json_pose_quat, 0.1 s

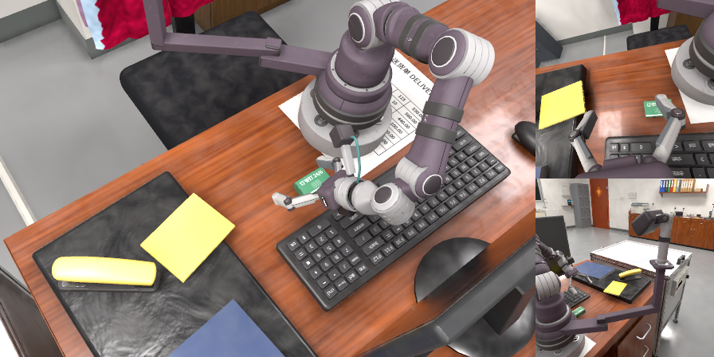R 203 -71 108, -44 -59 -68, -79 61 -1, 84. Camera 584 -110 781, -48 -1 -87, -15 99 7
{"arm": {"position": [0.203, -0.071, 0.108], "rotation": [0.359, 0.404, -0.822, 0.180], "gripper": 0.084}}

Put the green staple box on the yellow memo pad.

{"arm": {"position": [0.171, -0.038, 0.068], "rotation": [0.360, 0.356, -0.849, 0.151]}}
